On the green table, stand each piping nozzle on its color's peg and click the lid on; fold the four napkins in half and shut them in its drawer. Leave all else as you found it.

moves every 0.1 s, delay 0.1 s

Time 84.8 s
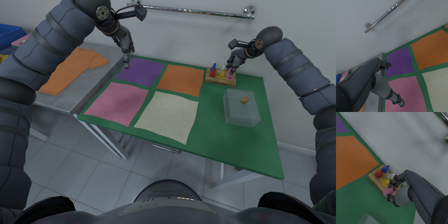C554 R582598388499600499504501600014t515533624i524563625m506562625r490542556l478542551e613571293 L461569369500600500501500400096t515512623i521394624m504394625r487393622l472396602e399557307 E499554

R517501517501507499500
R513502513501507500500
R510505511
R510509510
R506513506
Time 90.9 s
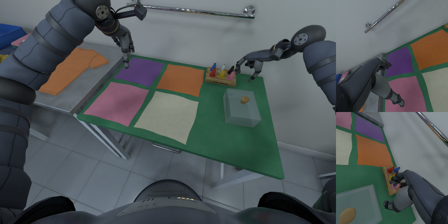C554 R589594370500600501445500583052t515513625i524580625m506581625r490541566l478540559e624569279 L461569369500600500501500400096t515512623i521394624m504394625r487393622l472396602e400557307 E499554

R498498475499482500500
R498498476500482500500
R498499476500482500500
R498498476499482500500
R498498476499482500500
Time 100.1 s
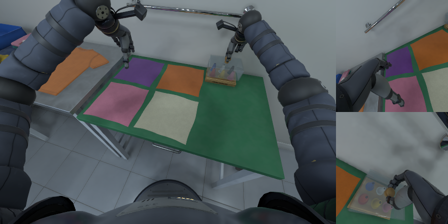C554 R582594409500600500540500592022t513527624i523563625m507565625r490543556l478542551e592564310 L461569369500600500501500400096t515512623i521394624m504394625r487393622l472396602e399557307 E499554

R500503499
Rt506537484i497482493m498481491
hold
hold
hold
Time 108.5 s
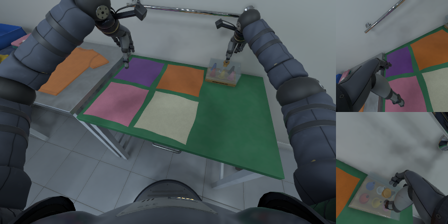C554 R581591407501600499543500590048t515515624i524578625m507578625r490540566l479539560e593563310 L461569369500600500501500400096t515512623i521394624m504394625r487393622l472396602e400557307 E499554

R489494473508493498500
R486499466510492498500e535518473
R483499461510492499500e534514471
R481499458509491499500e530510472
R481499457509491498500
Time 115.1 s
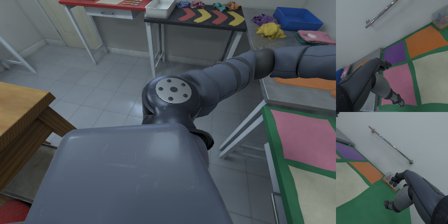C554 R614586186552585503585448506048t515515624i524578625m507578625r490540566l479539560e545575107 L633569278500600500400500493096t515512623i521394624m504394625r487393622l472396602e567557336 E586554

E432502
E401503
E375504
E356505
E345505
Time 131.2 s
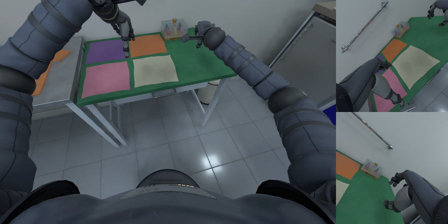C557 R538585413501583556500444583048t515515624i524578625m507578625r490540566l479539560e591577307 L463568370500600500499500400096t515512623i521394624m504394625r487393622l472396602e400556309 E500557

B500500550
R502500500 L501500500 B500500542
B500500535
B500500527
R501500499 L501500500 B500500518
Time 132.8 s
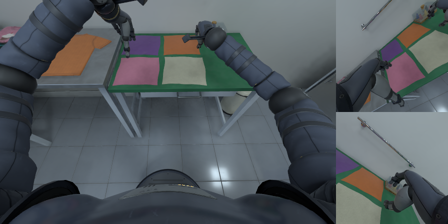C557 R539585413501582557500443582052t515513625i524581626m507579625r490540567l479539560e591577306 L463568370500600500499500400096t515512623i521394624m504394625r487393622l472396602e401556309 E500557

Rt500478498i497519499m498524500r496545553l496528546
Rt500485497i498512498m498518498r498567537l492562536
Ri499507498r499548514l491560514
Rt500497499r501522499l497533497
Rm500501500r500509498l500511495
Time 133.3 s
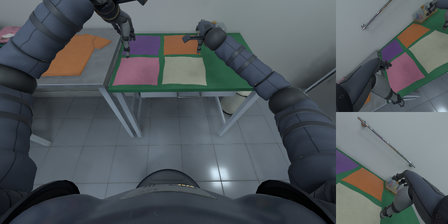C557 R539585413501582557500443582096t515488623i521602625m504606625r487600623l471598605e591577306 L463568370500600500499500400096t515512623i521394624m504394625r487393622l472396602e401556309 E500557

Rl501506497
Rl500504498
Rr500501500l500502499
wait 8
R500501496501500500500t500511501i500495500m500494500r500494500l500496502
R500502491t500518501i500489500m500488500r500488500l501492504
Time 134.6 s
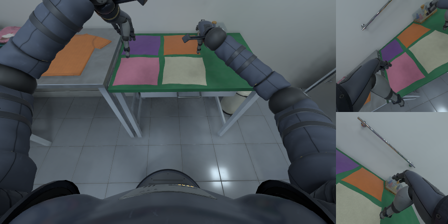C557 R539585413501582557500443582096t515488623i521603625m504606625r487606621l472604602e592578306 L463568370500600500499500400096t515512623i521394624m504394625r487393622l472396602e401556309 E500557

R500503486502500500500t500516501m500488500r500488500
R500504481503500500500t500514500i500494498m500488500r500488500l500495503
R499507474504500500500t500513500i500492499m500488500r500488500l500494503
R498508469505500500500t500513500i500487500m500488500r500488500l500492503
R499509464505500500500t500511500i500487500m500488500r500488500l500489502e518514480
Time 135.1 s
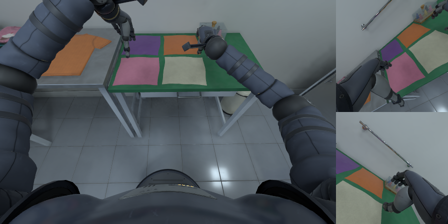C557 R539587404501580561500439580064t515511624i521590625m504589625r487589622l472595607e596582301 L463568370500600500499500400096t515512623i521394624m504394625r487393622l472396602e401556309 E500557

R499510460505500500500t500503500i500488500m500488500r500488500l500488501e519514478
R498512458506499500500t500501500i500495500m500495500r500495500l500489500e517515476
R498512457506499500500t500501500i500496500m500495500r500495500l500491500e515516475
R498512457506500500500i500497500l500496500e513515475
R498512457506500500500t500499500i501500500m500499500l500498500e512514475
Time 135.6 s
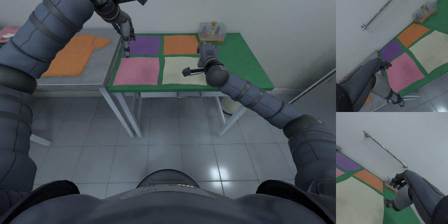C557 R538593380500571570500430571039t515520624i521574625m504574625r487574622l472576610e607592286 L463568370500600500499500400096t515512623i521394624m504394625r487393622l472396602e401556309 E500557

R498512457506500500500t501507499i500496500m500498500e511513475
R498513457507500500500t500502500i500499500m500499500e510513475
R498515458508500500500t500505500i500497500m500498500
R498519461509500500500t500498501i500501500m499500500
R498526466510500500500m500501500
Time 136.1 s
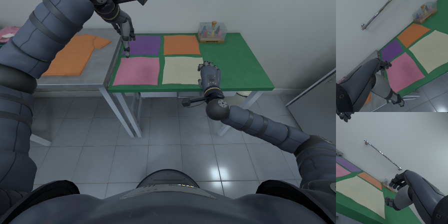C557 R536599359500562578500422562033t515523624i521571625m504572625r487572622l472575609e611598274 L463568370500600500499500400096t515512623i521394624m504394625r487393622l472396602e401556309 E500557

R498534471511500500500t500498500m500501500e501515472
R499540479511500500500e497514478
R499543488511500500500e493515483
R498545494511500499500e488517489
R498545498511500500500e484517494
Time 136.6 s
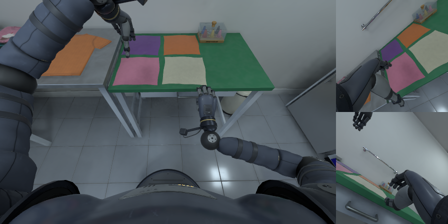C557 R536617346500545589500411545035t515522624i521572625m504572625r487572622l472575609e610607261 L463568370500600500499500400096t515512623i521394624m504394625r487393622l472396602e401556309 E500557

R499543499511500500500e481516498
R499539499511500500500
R499530501510500500500
R499522503508500500500
R500518507505500500500
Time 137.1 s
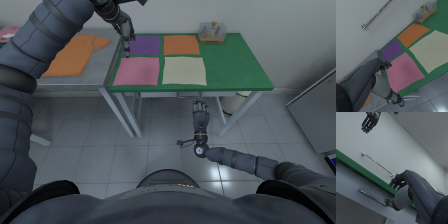C557 R535638346500525597500403525035t515522624i521572625m504572625r487572622l472575609e600616260 L463568370500600500499500400096t515512623i521394624m504394625r487393622l472396602e401556309 E500557

R500517511
R499513515
R499508518
R500505520
R500504518
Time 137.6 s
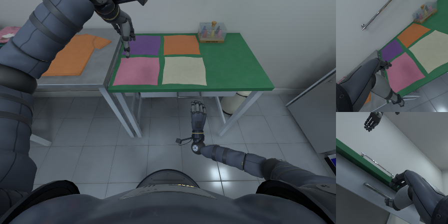C557 R535646353500520598500402520035t515522624i521572625m504572625r487572622l472575609e593619264 L463568370500600500499500400096t515512623i521394624m504394625r487393622l472396602e401556309 E500557

R500502514
R500501509
R500501504
hold
hold
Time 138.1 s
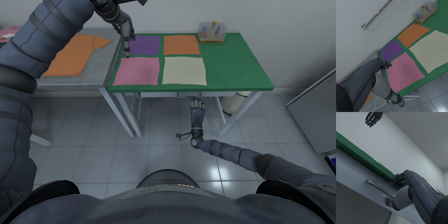C557 R535647359500521598500402521035t515522624i521572625m504572625r487572622l472575609e589619267 L463568370500600500499500400096t515512623i521394624m504394625r487393622l472396602e401556309 E500557

hold
R500500501t500501500r500496500l500495500
R500500504t500510498i500495499m500497499
R500499506501500500500t500503500i500497500m500497500l500498500
R500499505t500508499i500496500m500498500l500499500
R500500505t502518495i500491498m500495499
R500500505t500503500i500498500m500499500
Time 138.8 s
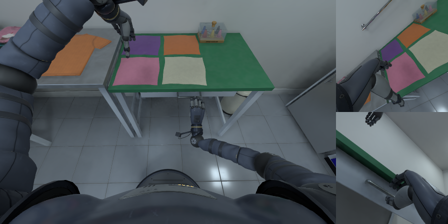C557 R535647361500520598500402520027t515527624i521568625m504570625r487568622l472571609e589619268 L463568370500600500499500400096t515512623i521394624m504394625r487393622l472396602e401556309 E500557

R499500505t501508498i500495499m500496499
R499500506501500500500t499488503i500505502m500501501
R500500506t499490502i500504501
R500500505
R500499505
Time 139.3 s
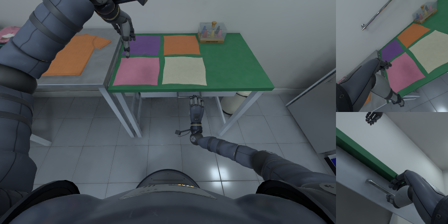C557 R535647365500519598500402519024t515528624i521567625m504568625r487568622l472570610e586619270 L463568370500600500499500400096t515512623i521394624m504394625r487393622l472396602e401556309 E500557

R500500506
R500500506501500500500
R500500505
R500500505
R500500506
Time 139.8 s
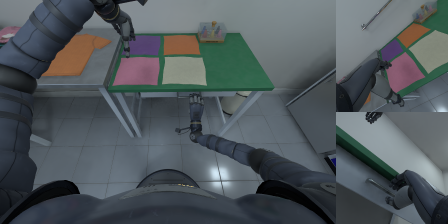C557 R535647368500518598500402518027t515526624i521568625m504568625r487568622l472570610e585619272 L463568370500600500499500400096t515512623i521394624m504394625r487393622l472396602e401556309 E500557

R500500506
R500500505501500500500
R499500503
hold
hold
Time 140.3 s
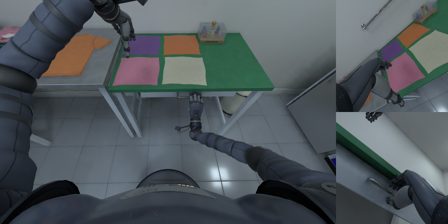C557 R534647370500517599500401517027t515526624i521568625m504568625r487568622l472570610e583619274 L463568370500600500499500400096t515512623i521394624m504394625r487393622l472396602e401556309 E500557

hold
Rt500505500i500495500m500495500r500495500l500495500
hold
Ri500495500m500495500r500495500l500494500
Rt500504500i500495500m500495500r500495500l501494500
Ri500495500m500495500r500495500l501494500
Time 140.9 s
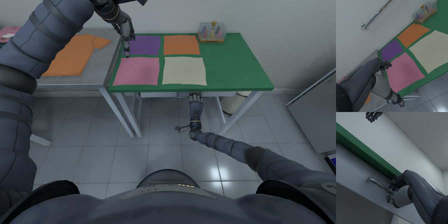C557 R534647370500517598500402517016t515531624i521562625m504562625r487562622l472563610e583619274 L463568370500600500499500400096t515512623i521394624m504394625r487393622l472396602e401556309 E500557

Rt500503500i500495500m500495500r500495500l500494500
Ri500495500m500495500r500495500l500494500
Rt500499500i500495500m500495500r500495500l500494500
Ri500494500m500494500r500499500
Rt501506499i500497499m500498499r500498499l500497500
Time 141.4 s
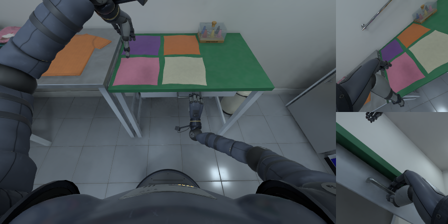C557 R534647370500517599500401517009t515531624i521555626m504555626r487556622l472554610e583619274 L463568370500600500499500400096t515512623i521394624m504394625r487393622l472396602e401556309 E500557

Rt502523492i499490495m501496497r501497499
Rt504536483i499483491m501492494r501495498
Rt505540479i499479490m501489494r501494498
R500499499i497479490m500488494r501493497l500499500
Rt505536481r501493497l501496499
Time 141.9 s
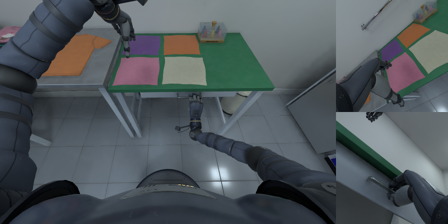C557 R535648370500518598499402518000t515538623i522552625m504553624r488556622l472553610e583619274 L463568370500600500499500400096t515512623i521394624m504394625r487393622l472396602e401556309 E500557

Rt505535481
Rm502492496l502496498
hold
hold
R500498498t505536480m500492496r500495498l501497499
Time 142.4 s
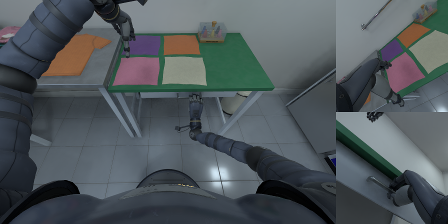C557 R535648370500517598499402517000t515538623i521551624m505552624r488554621l472552609e583619274 L463568370500600500499500400096t515512623i521394624m504394625r487393622l472396602e401556309 E500557

R500498495
R500498493
R500498491
R500498489
R500498487
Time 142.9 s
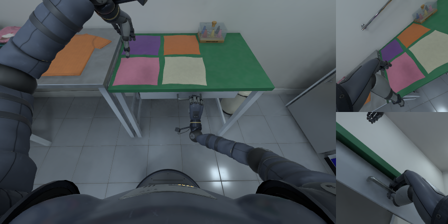C557 R535648368500518598499402518000t515538623i521551624m504552624r487554621l472553609e584619272 L463568370500600500499500400096t515512623i521394624m504394625r487393622l472396602e401556309 E500557

R500498485
R500498483
R500498481
R501498479
R501498477
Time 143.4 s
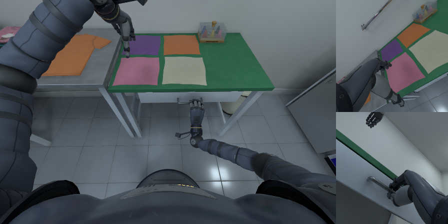C557 R535648359500518598499402518000t515538623i521551624m504552624r487554621l472553609e587619268 L463568370500600500499500400096t515512623i521394624m504394625r487393622l472396602e401556309 E500557

R500498476
R500498476
R500498475
R500498475
R501498475
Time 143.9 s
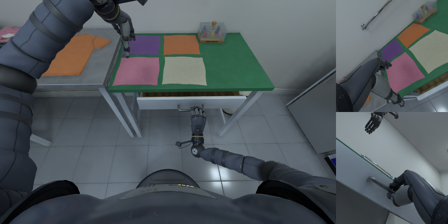C557 R535648345500518598499402518000t515537623i521551624m504551624r487554621l471552609e593620259 L463568370500600500499500400096t515512623i521394624m504394625r487393622l472396602e401556309 E500557

R501498475
R500499475
R500499476
R500498476
R500498476
